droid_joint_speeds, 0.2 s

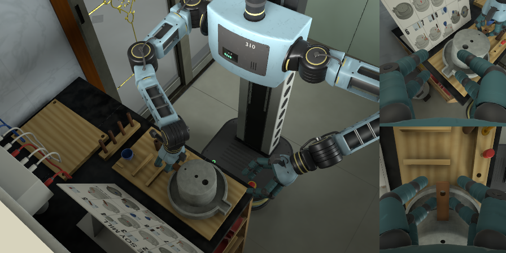R joints 88 6 -93 71 -97 97 64, 509 -26 909, 2 -22 -97, -100 0 -2, 41, tips 19 -29 131, 19 29 132, -19 16 131, -19 -15 131. L joints 74 100 -75 126 -61 34 -124, 474 270 1041, 60 -60 -53, -71 -71 0, 40, tips 19 28 131, 19 -28 131, -19 -28 131, -19 28 131. Torso joints 669. Base. Camera 891 457 1996, -41 -39 -83, -61 79 -8

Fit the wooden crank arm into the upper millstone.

[0.01, -0.08, -0.01, -0.10, 0.00, 0.03, -0.05, 0.63, 0.000, 0.000, 0.000, 0.000, 0.000, 0.000, 0.000, 0.000, 0.000, 0.000, 0.000, 0.000, 0.00, 0.00, 0.00, 0.00, -0.01, 0.00, 0.02, 0.65, 0.000, 0.000, 0.000, 0.000, 0.000, 0.000, 0.000, 0.000, 0.000, 0.000, 0.000, 0.000, 0.000, 0.000, 0.000, 0.00]
